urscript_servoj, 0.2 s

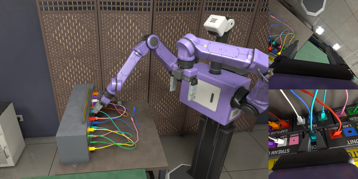R joints 145 19 0 100 -74 -28 93, 619 -395 145, 53 -31 -79, 50 86 0, 24. L joints 151 23 65 88 5 -120 97, 417 76 409, 0 0 -100, 0 100 0, 94. Torso joints 751. Camera 1051 575 821, -53 -71 -46, -81 59 1
servoj([2.5346, 0.3268, -0.0054, 1.7514, -1.2942, -0.4814, 1.6175]) # right
rq_move(191) # right
servoj([2.6302, 0.4072, 1.1292, 1.5389, 0.0799, -2.0992, 1.6853]) # left
rq_move(0) # left
set_torso([0.751])

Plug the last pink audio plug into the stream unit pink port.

servoj([2.5892, 0.3229, -0.0068, 1.7945, -1.2734, -0.5000, 1.6116]) # right
servoj([2.6321, 0.4107, 1.1295, 1.5436, 0.0790, -2.0979, 1.6859]) # left
